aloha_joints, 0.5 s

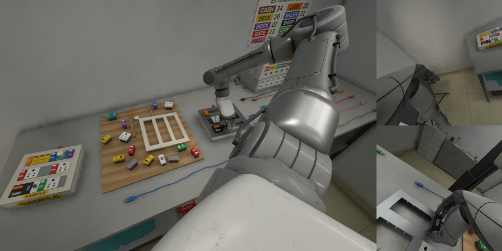R joints 15 104 -48 107 118 -77 -141, 296 -615 79, 8 -7 -99, -80 59 -11, 39, tips 14 21 134, 25 76 135, 7 76 135, -11 47 60. L joints 35 137 -59 133 103 -20 18, 405 561 310, 0 0 -100, -100 0 0, 104, tips 9 10 133, 25 -112 135, 6 -113 135, -11 -113 131. Torso joints 782. Base. Head -52 46. Camera 101 -64 642, 42 -55 -72, -79 -61 0
[0.619, 2.399, -1.037, 2.315, 1.793, -0.341, 0.320, 1.00, 0.009, 0.010, 0.133, 0.025, -0.112, 0.135, 0.006, -0.113, 0.135, -0.011, -0.113, 0.131, 0.254, 1.813, -0.841, 1.867, 2.060, -1.343, -2.463, 0.38, 0.014, 0.021, 0.134, 0.025, 0.076, 0.135, 0.007, 0.076, 0.135, -0.011, 0.047, 0.060, 0.782, 0.000, 0.000, 0.000, -0.916, 0.801]

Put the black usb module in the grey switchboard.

[0.618, 2.399, -1.035, 2.316, 1.790, -0.341, 0.324, 1.00, 0.009, 0.010, 0.133, 0.025, -0.112, 0.135, 0.006, -0.113, 0.135, -0.011, -0.113, 0.131, 0.271, 1.748, -0.843, 1.793, 2.065, -1.426, -2.485, 0.24, 0.014, 0.037, 0.131, 0.024, 0.068, 0.133, 0.006, 0.068, 0.132, -0.011, 0.047, 0.060, 0.782, 0.000, 0.000, 0.000, -0.914, 0.801]
